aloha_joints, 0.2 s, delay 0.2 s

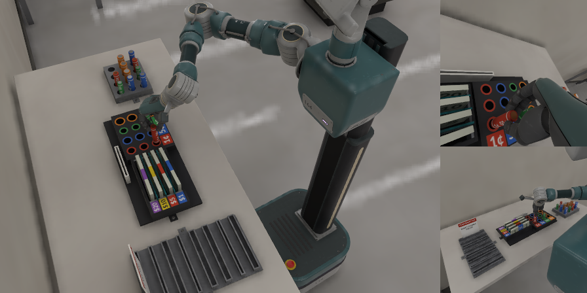R joints 69 66 -75 122 -136 100 -79, 491 -289 114, 0 0 -100, 65 -76 1, 11, tips 14 33 124, 24 60 125, 6 59 125, -10 43 56, -22 42 51. Torso joints 704. Base. Camera 784 588 1179, -32 -52 -79, -86 51 1
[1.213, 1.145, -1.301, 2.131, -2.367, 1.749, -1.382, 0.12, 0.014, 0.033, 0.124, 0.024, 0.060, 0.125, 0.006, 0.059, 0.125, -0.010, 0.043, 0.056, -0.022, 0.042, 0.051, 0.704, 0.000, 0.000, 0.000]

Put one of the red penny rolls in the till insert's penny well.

[1.163, 1.139, -1.330, 2.116, -2.420, 1.702, -1.354, 0.00, 0.015, 0.046, 0.120, 0.023, 0.053, 0.123, 0.005, 0.053, 0.122, -0.010, 0.043, 0.056, -0.021, 0.041, 0.051, 0.704, 0.000, 0.000, 0.000]
